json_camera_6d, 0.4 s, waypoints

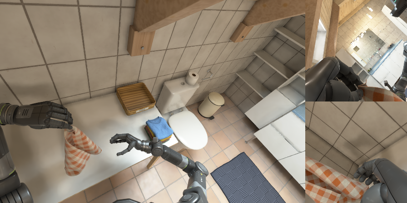R -188 232 769, -81 31 -49, -54 -73 42, 64, tips 15 8 124, 21 86 126, 4 86 125, -13 87 122, -28 89 109. L -294 84 516, 53 37 77, -85 29 45, 0, tips 15 -42 123, 21 -56 125, 4 -54 125, -13 -51 122, -27 -52 109. Base. Camera 994, 23 -60 -76
{"right": {"position": [-0.188, 0.232, 0.769], "rotation": [0.229, -0.601, -0.766, -0.535, -0.735, 0.417], "gripper": 0.064, "thumb": [0.015, 0.008, 0.124], "index": [0.021, 0.086, 0.126], "middle": [0.004, 0.086, 0.125], "ring": [-0.013, 0.087, 0.122], "little": [-0.028, 0.089, 0.109]}, "left": {"position": [-0.294, 0.084, 0.516], "rotation": [0.060, 0.884, -0.463, -0.847, 0.290, 0.445], "gripper": 0.000, "thumb": [0.015, -0.042, 0.123], "index": [0.021, -0.056, 0.125], "middle": [0.004, -0.054, 0.125], "ring": [-0.013, -0.051, 0.122], "little": [-0.027, -0.052, 0.109]}, "base": [0.000, 0.000, 0.000]}

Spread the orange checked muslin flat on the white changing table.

{"right": {"position": [-0.203, 0.259, 0.739], "rotation": [0.230, -0.603, -0.764, -0.417, -0.770, 0.482], "gripper": 0.073, "thumb": [0.015, 0.003, 0.124], "index": [0.021, 0.090, 0.126], "middle": [0.004, 0.091, 0.125], "ring": [-0.013, 0.092, 0.122], "little": [-0.028, 0.092, 0.108]}, "left": {"position": [-0.294, 0.084, 0.516], "rotation": [0.060, 0.884, -0.463, -0.847, 0.291, 0.445], "gripper": 0.000, "thumb": [0.016, -0.045, 0.122], "index": [0.021, -0.054, 0.125], "middle": [0.004, -0.054, 0.125], "ring": [-0.013, -0.051, 0.122], "little": [-0.027, -0.052, 0.109]}, "base": [0.000, 0.000, 0.000]}
